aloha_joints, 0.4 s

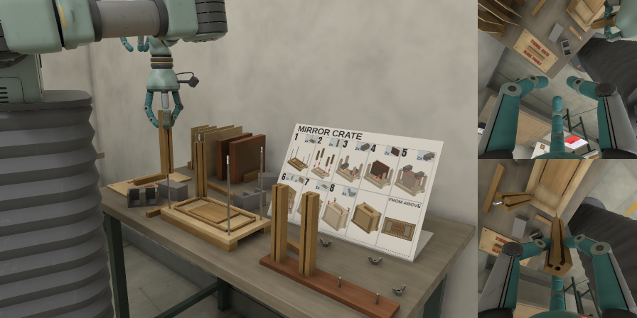R joints 96 -1 -93 98 -117 104 46, 393 102 1091, -1 -1 -100, -94 -34 1, 23, tips 0 -18 145, 18 10 146, -18 10 146. L joints 129 58 -96 113 -111 136 -83, 378 307 1301, 0 0 -100, 0 -100 0, 34, tips 0 25 147, 22 -13 147, -22 -12 147. Torso joints 487. Base. Camera 132 -901 1261, 42 87 -26, 90 -44 -1
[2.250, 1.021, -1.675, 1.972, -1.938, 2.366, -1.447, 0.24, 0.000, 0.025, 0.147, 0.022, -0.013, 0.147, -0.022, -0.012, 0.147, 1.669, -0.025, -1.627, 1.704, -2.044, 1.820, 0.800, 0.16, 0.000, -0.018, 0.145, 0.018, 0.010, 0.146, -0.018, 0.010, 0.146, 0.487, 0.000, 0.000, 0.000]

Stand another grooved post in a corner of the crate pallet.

[2.249, 1.022, -1.674, 1.974, -1.937, 2.365, -1.445, 0.24, 0.000, 0.025, 0.147, 0.021, -0.012, 0.146, -0.021, -0.013, 0.146, 1.502, -0.033, -1.720, 1.679, -2.175, 1.730, 0.841, 0.06, 0.000, -0.009, 0.140, -0.007, 0.003, 0.132, 0.008, 0.002, 0.132, 0.488, 0.000, 0.000, -0.001]
